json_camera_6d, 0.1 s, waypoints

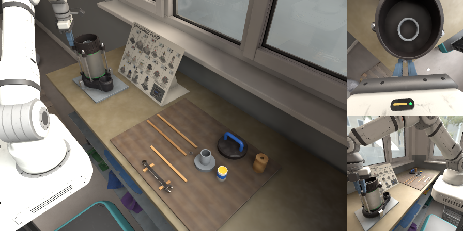R -508 -365 1232, 1 72 69, 13 68 -72, 12. Base. Camera 809, -1 -73 -68
{"arm": {"position": [-0.508, -0.365, 1.232], "rotation": [0.992, -0.092, 0.089, 0.128, 0.683, -0.720], "gripper": 0.012}, "base": [0.000, 0.000, 0.000]}

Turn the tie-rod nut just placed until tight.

{"arm": {"position": [-0.508, -0.367, 1.233], "rotation": [0.988, 0.102, -0.113, -0.152, 0.682, -0.715], "gripper": 0.009}, "base": [0.000, 0.000, 0.000]}
